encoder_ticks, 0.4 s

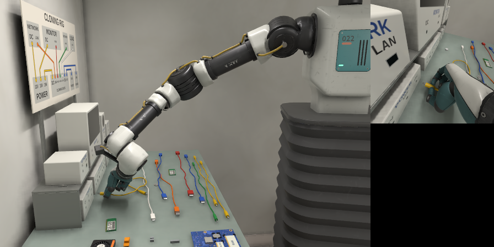R joints -25 65 58 -146 70 -20, 100 -738 21, 15 -45 -88, -95 -31 0, 0, tips 18 35 106, 19 55 108, 6 46 63, -10 43 56, -22 42 50. Torso joints 446. Base. Camera 959 -290 470, -96 -19 -21, -20 98 0
1765,2792,2710,388,2843,1818,0,18,35,106,19,55,108,6,46,63,-10,43,56,-22,42,50,446,0,0,2048

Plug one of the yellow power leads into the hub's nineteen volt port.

1798,2781,2675,378,2839,1783,0,19,39,104,20,50,105,7,45,62,-10,43,57,-22,42,51,446,0,0,2048
